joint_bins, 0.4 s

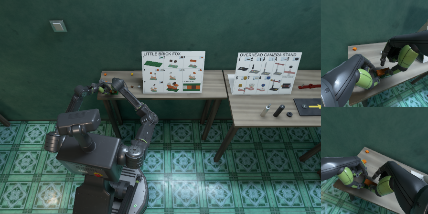R joints 66 4 -51 86 38 -86 55, 553 85 822, -5 30 -95, 98 18 0, 9, tips 15 30 125, 15 64 125, 7 44 72, -10 40 64, -21 39 59. L joints 33 23 -15 110 42 -79 53, 546 117 793, 10 -66 -75, -99 -15 -1, 6, tips 17 -33 124, 16 -63 125, 7 -44 65, -10 -41 58, -22 -41 53. Torso joints 221. Base. Camera -354 -431 2108, 54 10 -84, 19 -98 0

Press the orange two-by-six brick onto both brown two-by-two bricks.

128 129 128 128 129 128 126 0 128 131 128 129 123 128 128 128 128 128 128 128 128 128 128 128 128 128 128 128 128 128 19 127 131 129 127 126 129 128 129 132 129 129 131 128 129 131 128 128 128 128
